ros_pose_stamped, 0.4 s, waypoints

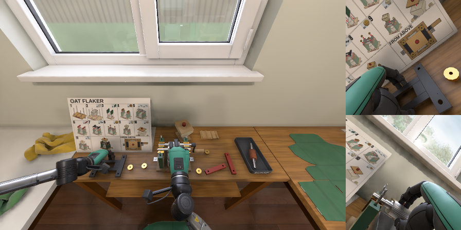R 398 -4 126, 75 3 -67, 66 2 75, 25, tips 14 26 124, 23 66 125, 5 66 125, -10 43 56, -22 42 51. L 378 318 21, 3 -1 -100, -100 0 -3, 49, tips 15 -15 124, 23 -79 126, 5 -79 126, -10 -43 56, -22 -42 51. Head 0 38. Camera 110 0 585, 75 0 -66, 0 -100 0
right_pose: {position: {x: 0.3975, y: -0.0036, z: 0.1256}, orientation: {x: 0.635, y: 0.655, z: 0.296, w: 0.283}}
right_gripper: {position: 0.0247}
right_thumb: {thumb_x: 0.0139, thumb_y: 0.0264, thumb_z: 0.1242}
right_index: {index_x: 0.0227, index_y: 0.0662, index_z: 0.1249}
right_middle: {middle_x: 0.0052, middle_y: 0.0660, middle_z: 0.1253}
right_ring: {ring_x: -0.0105, ring_y: 0.0430, ring_z: 0.0557}
right_little: {little_x: -0.0220, little_y: 0.0416, little_z: 0.0509}
left_pose: {position: {x: 0.3780, y: 0.3184, z: 0.0212}, orientation: {x: -0.708, y: 0.706, z: -0.012, w: 0.008}}
left_gripper: {position: 0.0486}
left_thumb: {thumb_x: 0.0147, thumb_y: -0.0152, thumb_z: 0.1243}
left_index: {index_x: 0.0235, index_y: -0.0788, index_z: 0.1256}
left_middle: {middle_x: 0.0054, middle_y: -0.0788, middle_z: 0.1257}
left_ring: {ring_x: -0.0099, ring_y: -0.0428, ring_z: 0.0558}
left_little: {little_x: -0.0218, little_y: -0.0416, little_z: 0.0511}
head: {pan: 0.000, tilt: 0.664}

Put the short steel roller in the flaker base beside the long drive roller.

right_pose: {position: {x: 0.3970, y: -0.0031, z: 0.1165}, orientation: {x: 0.635, y: 0.655, z: 0.296, w: 0.283}}
right_gripper: {position: 0.0097}
right_thumb: {thumb_x: 0.0149, thumb_y: 0.0574, thumb_z: 0.1122}
right_index: {index_x: 0.0217, index_y: 0.0537, index_z: 0.1204}
right_middle: {middle_x: 0.0051, middle_y: 0.0500, middle_z: 0.1185}
right_ring: {ring_x: -0.0107, ring_y: 0.0433, ring_z: 0.0555}
right_little: {little_x: -0.0215, little_y: 0.0416, little_z: 0.0508}
left_pose: {position: {x: 0.3778, y: 0.3184, z: 0.0214}, orientation: {x: -0.708, y: 0.706, z: -0.012, w: 0.008}}
left_gripper: {position: 0.0339}
left_thumb: {thumb_x: 0.0159, thumb_y: -0.0382, thumb_z: 0.1200}
left_index: {index_x: 0.0229, index_y: -0.0679, index_z: 0.1236}
left_middle: {middle_x: 0.0050, middle_y: -0.0676, middle_z: 0.1225}
left_ring: {ring_x: -0.0100, ring_y: -0.0431, ring_z: 0.0555}
left_little: {little_x: -0.0214, little_y: -0.0416, little_z: 0.0512}
head: {pan: -0.001, tilt: 0.665}
